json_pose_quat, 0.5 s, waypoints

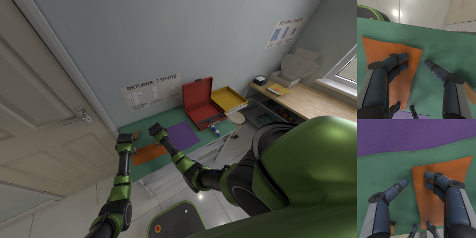R 611 -102 798, -5 0 -100, -100 5 5, 32, tips 0 -25 145, 12 24 147, -12 24 146. L 619 85 798, -6 0 -100, 100 8 -6, 32, tips 0 25 145, 12 -24 147, -12 -24 147. Base. Camera 105 -34 1615, 59 -29 -75, -43 -90 0
{"right": {"position": [0.611, -0.102, 0.798], "rotation": [0.018, 0.687, -0.726, -0.017], "gripper": 0.032, "thumb": [0.000, -0.025, 0.145], "index": [0.012, 0.024, 0.147], "middle": [-0.012, 0.024, 0.146]}, "left": {"position": [0.619, 0.085, 0.798], "rotation": [0.021, -0.677, -0.735, 0.018], "gripper": 0.032, "thumb": [0.000, 0.025, 0.145], "index": [0.012, -0.024, 0.147], "middle": [-0.012, -0.024, 0.147]}, "base": [0.000, 0.000, 0.000]}

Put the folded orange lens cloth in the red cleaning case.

{"right": {"position": [0.594, -0.103, 0.796], "rotation": [0.019, 0.687, -0.726, -0.018], "gripper": 0.028, "thumb": [0.000, -0.022, 0.145], "index": [0.012, 0.021, 0.147], "middle": [-0.012, 0.021, 0.146]}, "left": {"position": [0.603, 0.085, 0.797], "rotation": [0.022, -0.677, -0.735, 0.019], "gripper": 0.028, "thumb": [0.000, 0.022, 0.145], "index": [0.012, -0.021, 0.147], "middle": [-0.012, -0.021, 0.147]}}
